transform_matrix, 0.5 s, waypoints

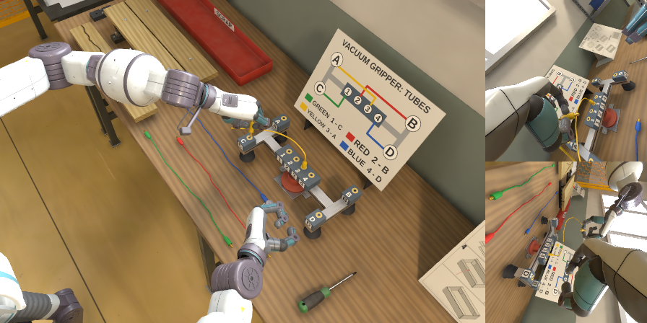R 706 -300 233, 89 -18 -41, 23 97 8, 9, tips 24 37 134, 26 79 135, 9 54 93. L 795 -10 264, 43 3 -90, -70 64 -32, 0, tips 26 -43 134, 32 -69 136, 9 -56 78. Camera 321 -635 1229, 32 46 -83, 82 -57 0
right matrix: -0.382 0.235 0.894 0.706 0.168 0.969 -0.183 -0.300 -0.909 0.080 -0.409 0.233; gripper: 0.009; thumb: 0.024 0.037 0.134; index: 0.026 0.079 0.135; middle: 0.009 0.054 0.093
left matrix: -0.566 -0.703 0.431 0.795 -0.770 0.638 0.028 -0.010 -0.294 -0.316 -0.902 0.264; gripper: 0.000; thumb: 0.026 -0.043 0.134; index: 0.032 -0.069 0.136; middle: 0.009 -0.056 0.078

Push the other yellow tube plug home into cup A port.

right matrix: -0.381 0.236 0.894 0.707 0.168 0.969 -0.184 -0.300 -0.909 0.080 -0.408 0.233; gripper: 0.010; index: 0.026 0.079 0.136; middle: 0.009 0.054 0.092
left matrix: -0.432 -0.885 0.172 0.722 -0.891 0.390 -0.234 -0.087 0.140 -0.255 -0.957 0.206; thumb: 0.029 -0.058 0.127; index: 0.030 -0.055 0.127; middle: 0.009 -0.056 0.079
